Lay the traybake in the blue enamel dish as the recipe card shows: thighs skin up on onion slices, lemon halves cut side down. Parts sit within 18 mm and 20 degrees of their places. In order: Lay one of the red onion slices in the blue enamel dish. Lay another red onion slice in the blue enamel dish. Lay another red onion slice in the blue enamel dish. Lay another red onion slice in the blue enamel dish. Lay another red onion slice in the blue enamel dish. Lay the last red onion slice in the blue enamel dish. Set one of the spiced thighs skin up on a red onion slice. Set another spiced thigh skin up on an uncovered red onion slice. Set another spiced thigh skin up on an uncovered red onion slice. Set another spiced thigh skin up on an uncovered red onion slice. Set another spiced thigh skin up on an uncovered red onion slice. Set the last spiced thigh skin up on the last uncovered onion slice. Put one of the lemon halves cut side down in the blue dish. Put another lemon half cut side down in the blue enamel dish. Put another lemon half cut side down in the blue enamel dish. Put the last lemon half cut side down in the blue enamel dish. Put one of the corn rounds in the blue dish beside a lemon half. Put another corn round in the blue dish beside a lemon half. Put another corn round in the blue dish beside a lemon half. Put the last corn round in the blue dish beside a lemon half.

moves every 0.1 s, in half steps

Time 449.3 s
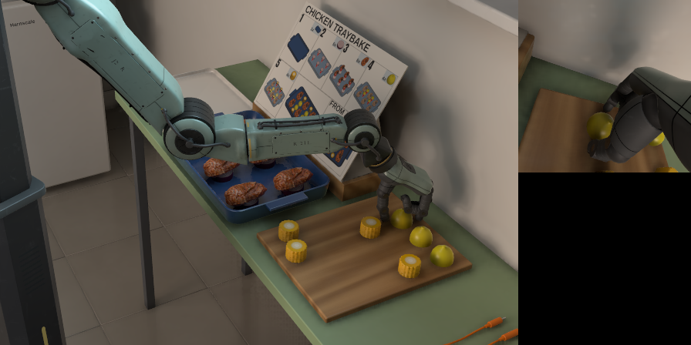C534 R580755581500600500600500508036t519518649i519594650m508552589r487549580e465695568

hold
hold
Rt500503500i500499500
Rt500506500i500495500
Rt500510500i500492500
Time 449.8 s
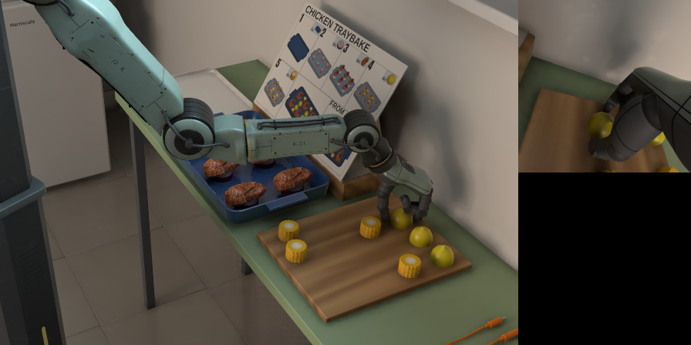C534 R580756581500600500600500508031t519522649i520592650m508552589r487549580e465695568

Rt500511500i500489500
Rt501500500i500499500
Rt501502499i501496499m500500499r500500499
Rt501506498i501493498m500500496r500500496
Rt501509499i501491499
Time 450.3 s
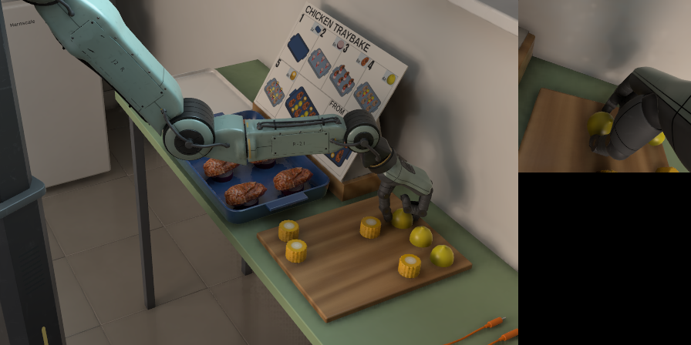C534 R580756581500600500600500508024t520526648i520586649m508552587r487549577e465695568

R500496500t500509499m500500496r500500496
R494474502i501491499m500500496r500500497
R482454507t500510498i501490498m500500496r500500497
R456450519500502500500m500500496r500500497
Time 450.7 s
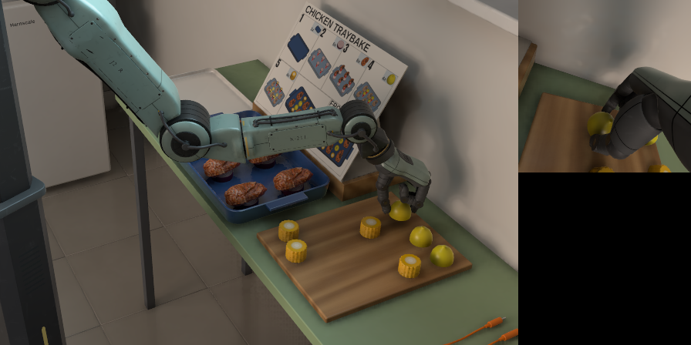C534 R577749583500600500600500507023t519527648i520586650m508552582r487549573e463696568

R429458530m500500496r500501497
R413470539
R405482543500502500500m500500497r500501497
R402492542
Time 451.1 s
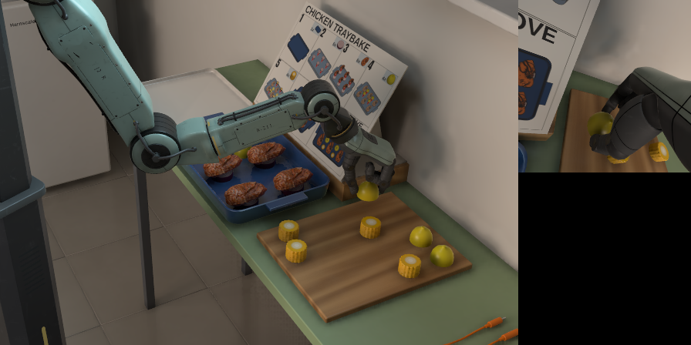C534 R558743591502600500600498506023t519527648i520586650m508552578r487550570e447705570

R404496544500502503500m500501498r500501497
R403500547
R402502548500502503500
R403502549
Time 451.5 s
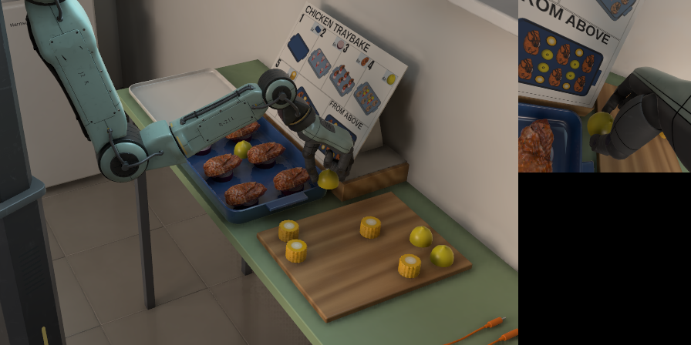C534 R537743601501600500600499504023t519527648i520586650m508553576r487551567e430711571

R406500553500502503500
R407500554
R408502556500502503500
R410502557
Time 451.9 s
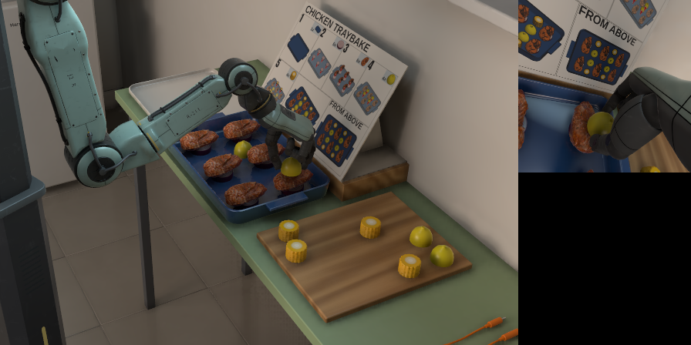C534 R516742613501600499600499502023t519527648i520586650m508553576r487551567e416713569

R411502561501502502500
R412502563
R416500565500502503500
R416502568500502503500
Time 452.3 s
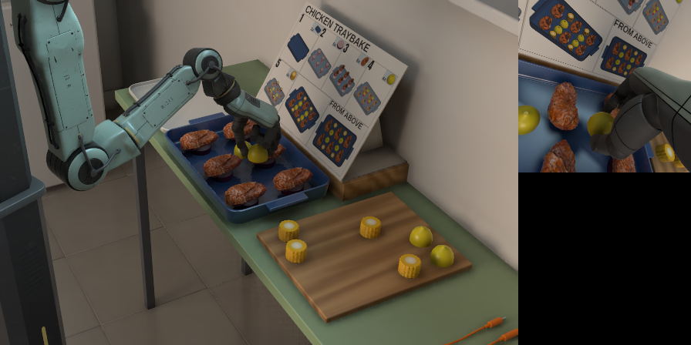C534 R497742627501600499600499501023t519527648i520586650m508553576r487551567e409714566

R417502569501502502500
R423504567
R430504563500502503500
R443506553
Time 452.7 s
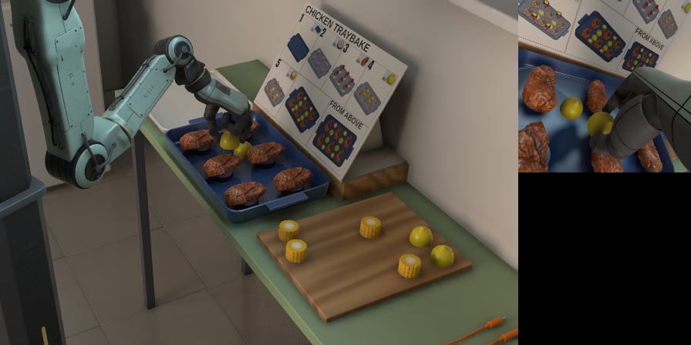C534 R481743641501600499600499499023t519527648i520586650m508553576r487551567e408714567

R457508539
R477506522
hold
R498500501501500502500
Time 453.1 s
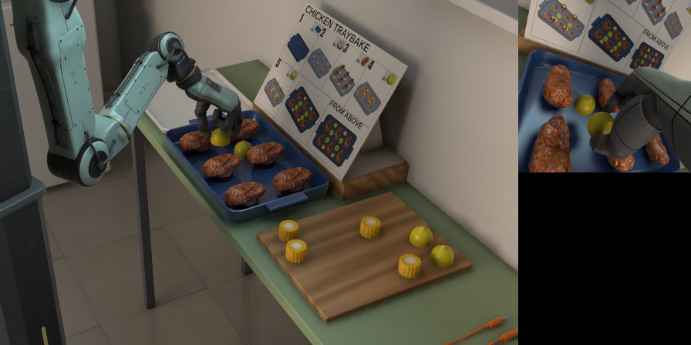C534 R477744645500600500600500499023t519527648i520586650m508553576r487551567e408714569

hold
hold
R500514500
R501534502
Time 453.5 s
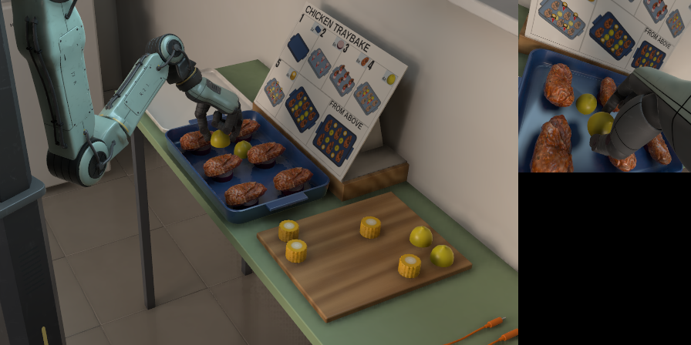C534 R477747645500600500600500499023t519527648i520586650m508553576r487551567e408714569

R501544502
R500546500
R500540500
R500530500
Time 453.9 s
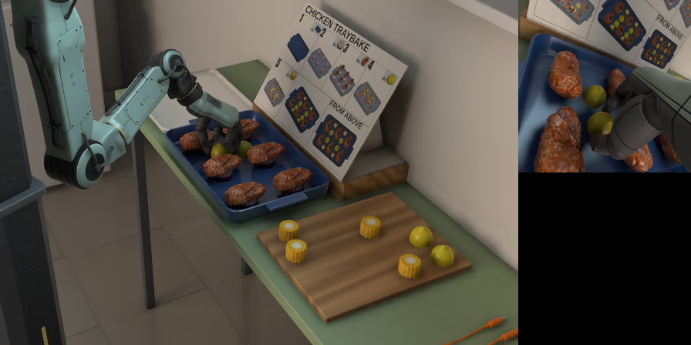C534 R477756646500600500600500499023t519527648i520586650m508553576r487551567e407714567

R499518498500502500500
hold
R500500500
hold
Rt501509499i501492499m500501499r500501500
R500502500t500504500i500497500m500501500
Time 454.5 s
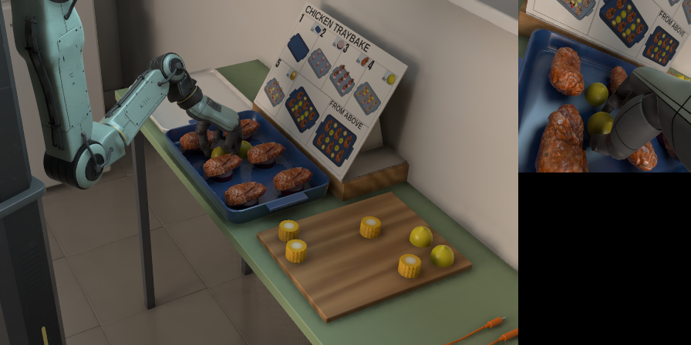C534 R477758645500600500600500498024t519527649i520586650m508554576r487551567e407714566

R500504500t500499500i500501500m500499500r500499500
Rm500499501r500499500
Rt500499500
Rt500499500i500501500
R500498500t500498500i500502500
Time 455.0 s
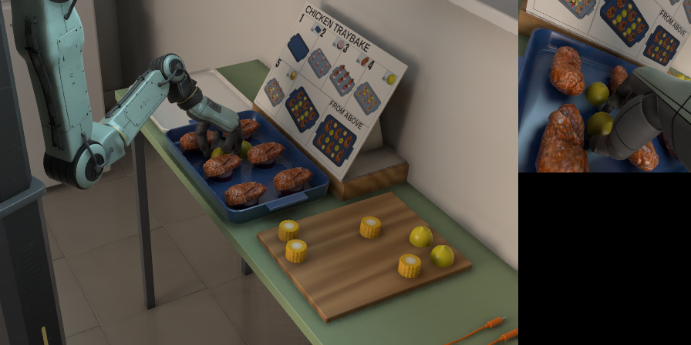C534 R477758645500600500600500498027t519525649i520588650m508553577r487550567e407714566

R500478500t500497500i500503500
R502454499i500502500m500500502r500500502
R517440489t500498500m500499507r500499506
R538438474m500500507r500497507
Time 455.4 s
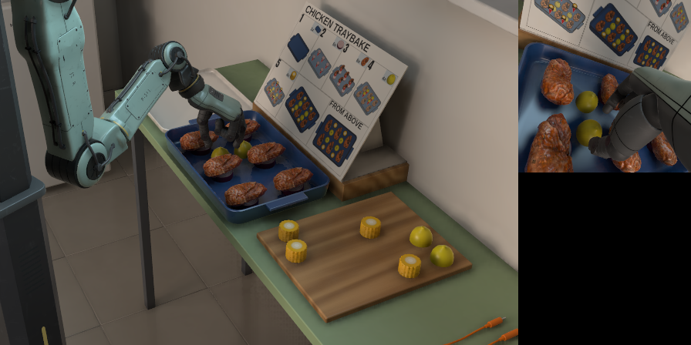C534 R479748644500600500600500498030t519522649i520590650m508552581r487550571e408714568

R559456458m500500507r500498508
R575476446500500500500m500500506r500499506
R582490439m500500505
R582496439r500501502
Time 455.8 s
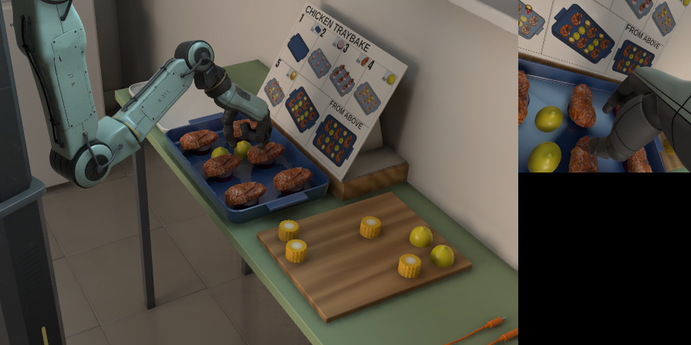C534 R496743632499600500600501498030t519522649i520591650m508552588r487548578e410714568

R582500439
R582500439m500500501r500500501
R583500441
R585500440
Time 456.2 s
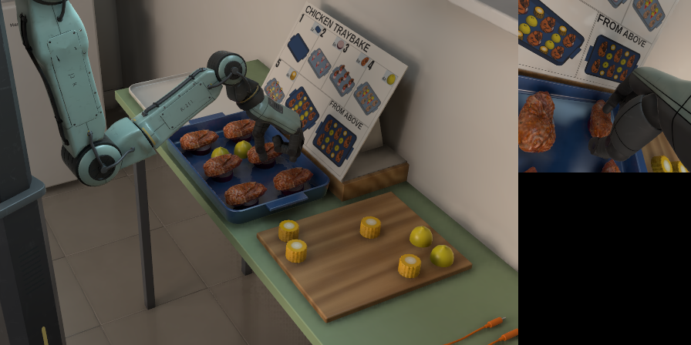C534 R514743618499600500600501498030t519522649i520591650m508552589r487548580e415713570

R585500440
R582502439
R582500439
R584500438
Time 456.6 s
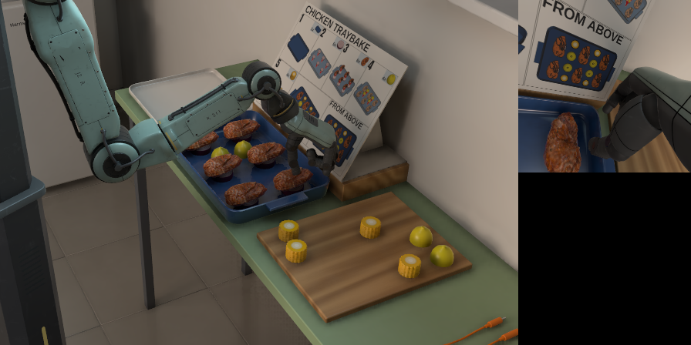C534 R533743604499600500600501498030t519522649i520591650m508552590r487548580e425712571

R585500440
R583500441
R583500441
R582500439
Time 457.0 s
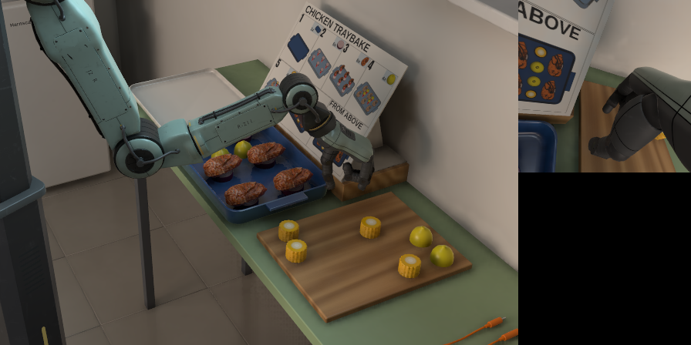C534 R551743591499600500600501498030t519522649i520591650m508552590r487548580e438708571

R582500439
R583500441
R583502441
R583502441
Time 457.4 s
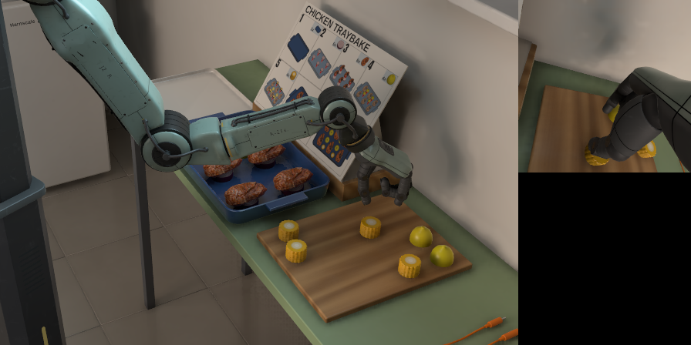C534 R570743577499600500600501498030t519522649i520591650m508552590r487548580e453702568

R579502445
R573502447
R559506459
R545506470
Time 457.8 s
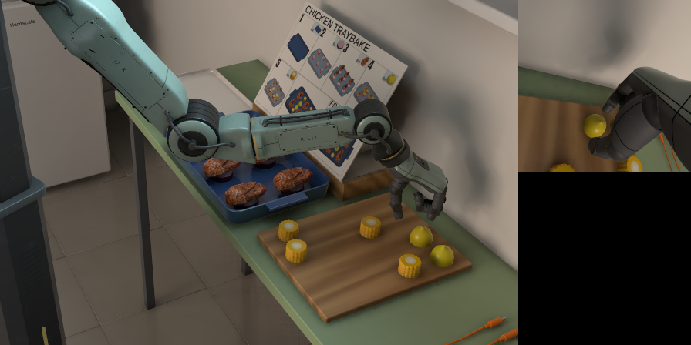C534 R584744567499600500600501498030t519522649i520591650m508552590r487548580e467693563

R526504484
R507502496
hold
hold
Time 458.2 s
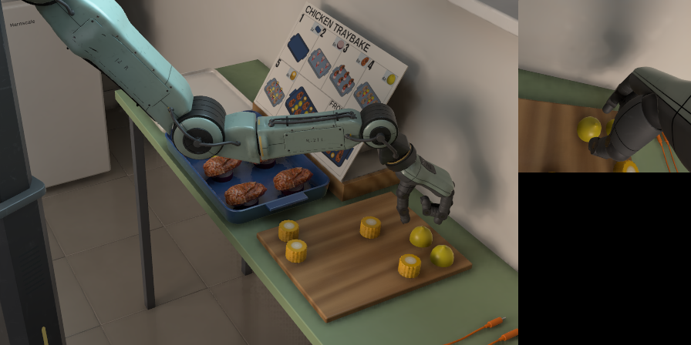C534 R586744565500600500600500498030t519522649i520591650m508552590r487548580e470691562

hold
hold
R505514503t500497500i500503500
R509530505t500496500i500504500
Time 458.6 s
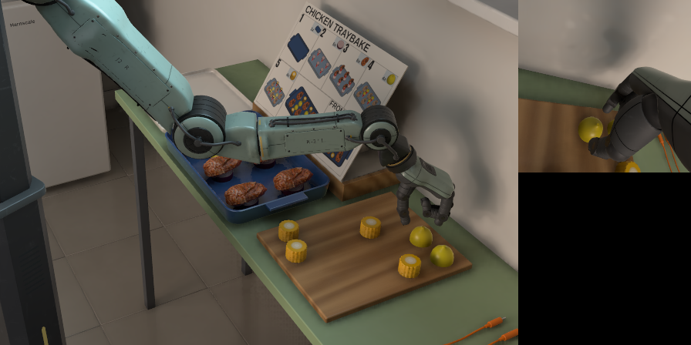C534 R587746565500600500600500498033t519521649i520592650m508552590r487548580e471690562

R508538504
R504540502
R501534502
R500524500
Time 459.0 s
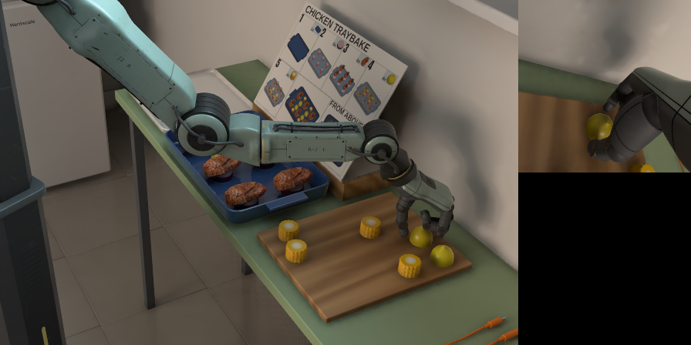C534 R588755566500600500600500498036t519518649i520594650m508552590r487548580e472689563

R500512500
hold
hold
R497500500t501503500i500498500
Rt501506500i500495500
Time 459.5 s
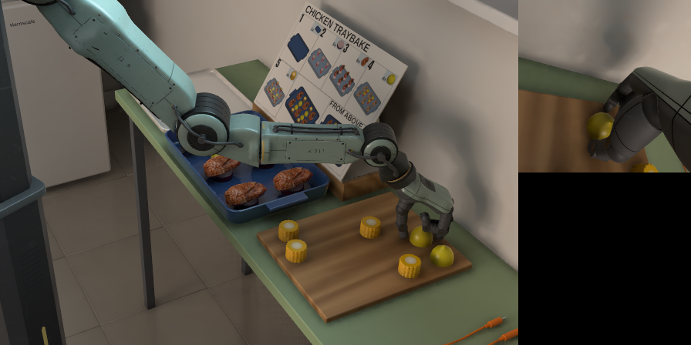C534 R588755566500600500600500498035t519519649i520594650m508552590r487548580e472689563

Rt500510500i500492500
Rt499511500i500490500
Rt499500500i500499500
Rt500502499i500496499m500500498r500500499
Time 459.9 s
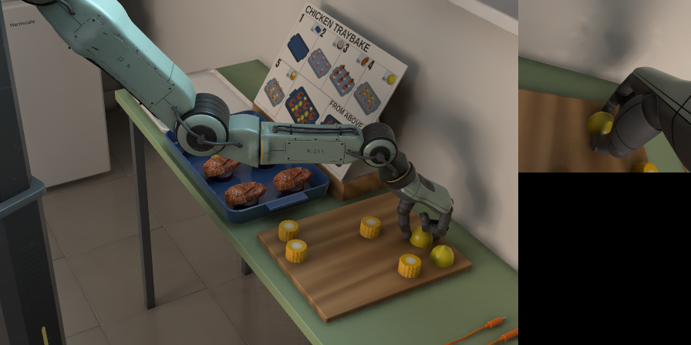C534 R588755566500600500600500498024t519526649i519588650m508552590r487548580e472689563

Rt501506498i501492498m500499496r500500496
Rt501509498
R498494501t501510499i501491499m500500496r500500496
R493474504m500500496r500500497
